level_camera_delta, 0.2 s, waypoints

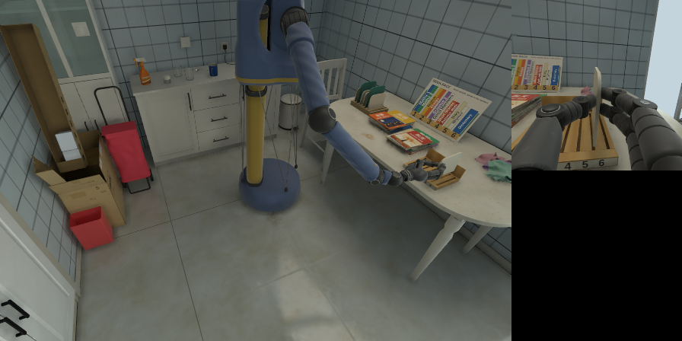R 953 870 1087, 95 -8 30, 30 2 -95, 0, tips 0 -10 175, 15 12 178, -15 12 178. Base. Camera 1754, 1 64 77, 100 -1 0

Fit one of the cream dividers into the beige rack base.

R510509506499496497501t500518492i500483492m500483492
